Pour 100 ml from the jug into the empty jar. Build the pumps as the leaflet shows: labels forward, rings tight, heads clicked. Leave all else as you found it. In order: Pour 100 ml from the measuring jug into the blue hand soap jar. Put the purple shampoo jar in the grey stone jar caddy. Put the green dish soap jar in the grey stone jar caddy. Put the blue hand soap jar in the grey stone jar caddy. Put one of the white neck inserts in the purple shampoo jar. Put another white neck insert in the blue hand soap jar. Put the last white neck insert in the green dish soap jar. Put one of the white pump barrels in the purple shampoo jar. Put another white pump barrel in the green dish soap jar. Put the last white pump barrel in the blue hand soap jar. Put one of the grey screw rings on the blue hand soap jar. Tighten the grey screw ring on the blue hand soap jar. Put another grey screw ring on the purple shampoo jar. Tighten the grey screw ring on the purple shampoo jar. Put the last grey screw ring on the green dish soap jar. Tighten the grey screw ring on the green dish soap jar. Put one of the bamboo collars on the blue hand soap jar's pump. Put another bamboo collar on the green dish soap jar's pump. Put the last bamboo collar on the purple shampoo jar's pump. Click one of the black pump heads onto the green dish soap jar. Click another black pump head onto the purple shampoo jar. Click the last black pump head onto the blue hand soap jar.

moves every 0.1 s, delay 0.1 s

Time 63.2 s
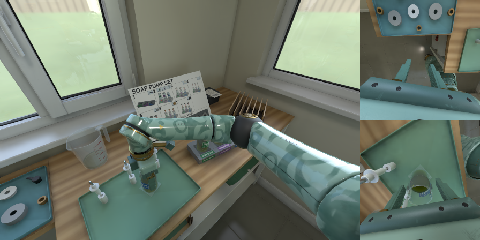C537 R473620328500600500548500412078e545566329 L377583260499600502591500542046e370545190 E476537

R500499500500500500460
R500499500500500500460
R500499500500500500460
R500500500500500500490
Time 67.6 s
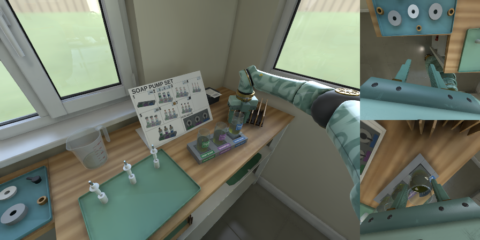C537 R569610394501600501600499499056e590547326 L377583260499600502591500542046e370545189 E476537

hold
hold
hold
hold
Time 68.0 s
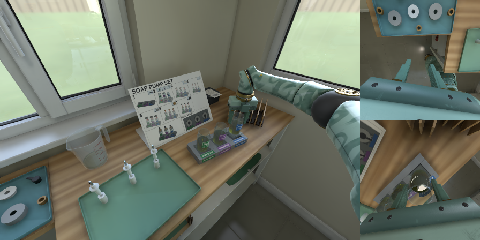C537 R569610394501600501600499499056e590547325 L377583260499600502591500542046e370545189 E476537

R501499500
R500501500
R500503500
R500504500
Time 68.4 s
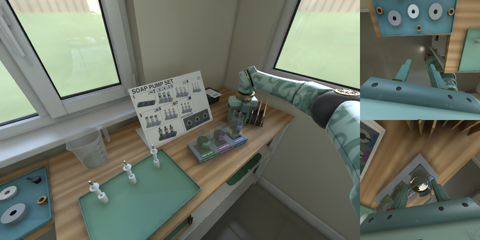C537 R569610394501600501600499499056e590547326 L377583260499600502591500542046e370545190 E476537

R500504499
R500503499
R500503499
R500504500
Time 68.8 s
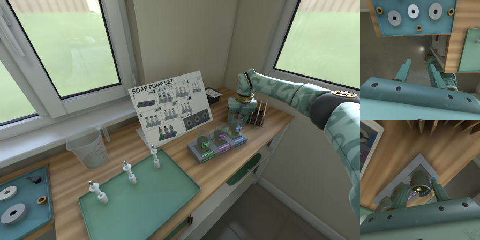C537 R569612394501600501600499499056e590548326 L377583260499600502591500542046e370545189 E476537

R500504500
R500503499
R500503499
R500502499
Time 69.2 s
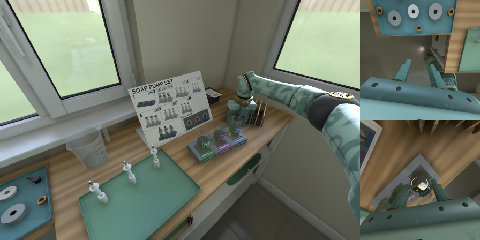C537 R569615394501600501600499499056e589549326 L377583260499600502591500542046e370545189 E476537

R500501500
hold
hold
hold
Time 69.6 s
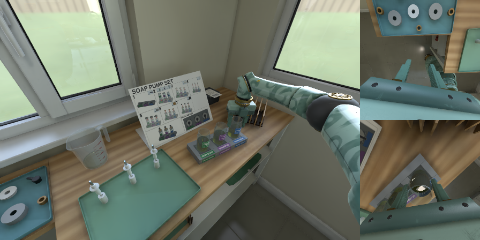C537 R569616394501600501600499499056e589550326 L377583260499600502591500542046e370545190 E476537

R500499500
hold
hold
hold
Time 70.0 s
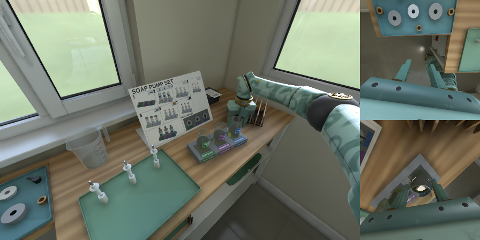C537 R569616394501600500600499499056e589550326 L377583260499600502591500542046e370545190 E476537

hold
hold
hold
hold
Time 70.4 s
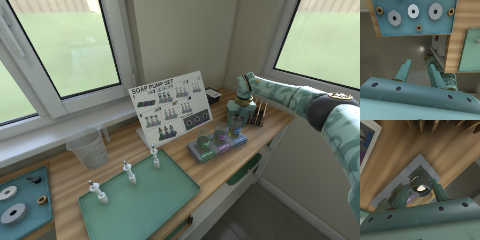C537 R569616394501600501600499499056e589550326 L377583260499600502591500542046e370545190 E476537

R500499499500500500521
hold
hold
hold
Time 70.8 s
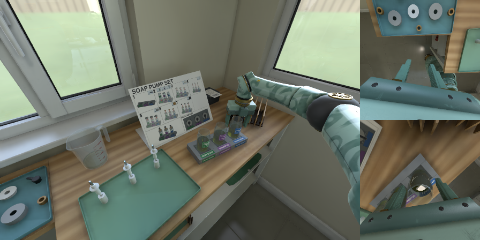C537 R569615394501600500600499499077e589550326 L377583260499600502591500542046e370545190 E476537

hold
hold
hold
hold
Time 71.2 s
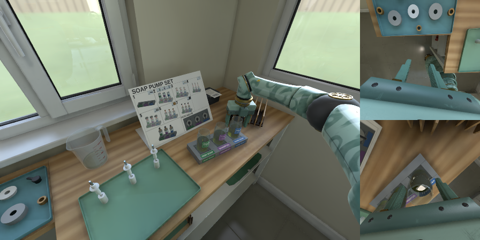C537 R569615394501600501600499499077e589550326 L377583260499600502591500542046e370545190 E476537

hold
R500495500
R500489499501499500500
R499477498501494500500
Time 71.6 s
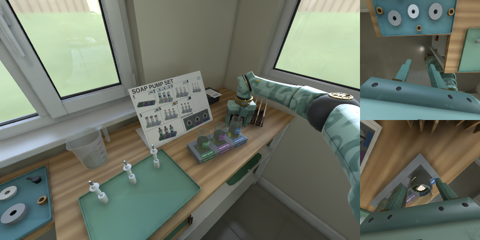C537 R569615394501600500600499499077e589549326 L377583260499600502591500542046e370545190 E476537

R497467496500490500500
R493465493500487500500
R488469488500485500500
R481478481500485500500
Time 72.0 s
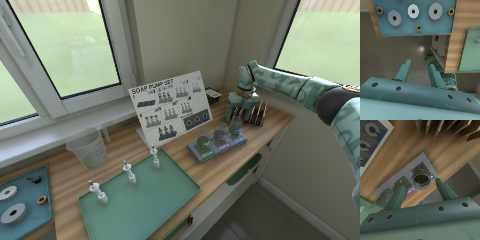C537 R567603393500600501599499512077e592544325 L377583260499600502591500542046e370545190 E476537

R475487476499484500500
R472492473499484500500
R472494474499484501500
R479496480500488501500
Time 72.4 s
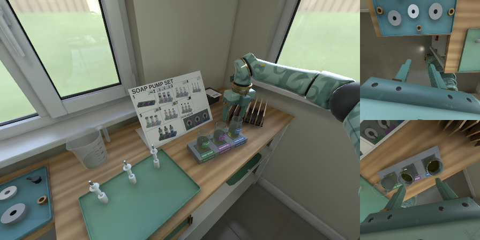C537 R557596383500600501594499535077e596540323 L377583260499600502591500542046e370545190 E476537

R487498487500493500500
R494499494
hold
hold
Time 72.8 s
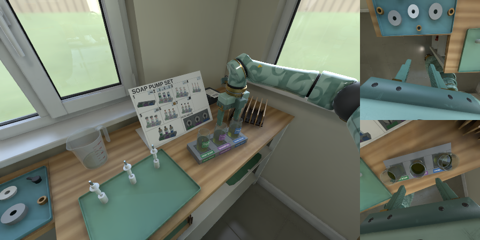C537 R550595377500600502589499546077e597540322 L377583260499600502591500542046e370545190 E476537

hold
B500502503
B500507513
B500514528
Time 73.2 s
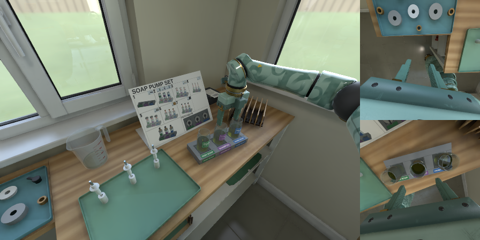C537 R550595377500600501589500546077e597540322 L377583260499600502591500542046e370545189 E476537

B500522543
B499528554
B499533563
B499536569
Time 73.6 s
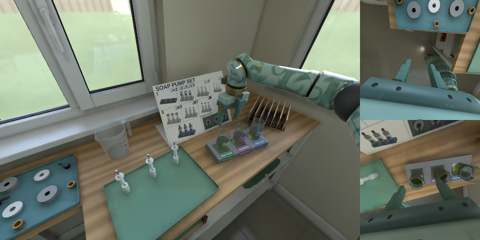C537 R550595377500600501589500546077e597540322 L377583260499600501591500542046e370545189 E476537

B499537572
R500499499 B498537572
B498536570
B499532562
